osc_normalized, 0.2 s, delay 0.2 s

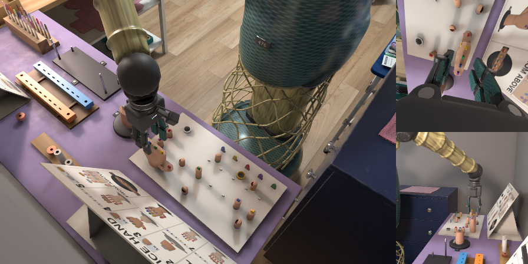R 697 -3 961, 0 0 -100, 100 3 0, 46. Camera 952 374 1628, -44 -37 -82, -67 74 2

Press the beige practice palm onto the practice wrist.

[-0.003, -0.001, -0.049, -0.005, -0.004, 0.000, 0.19]
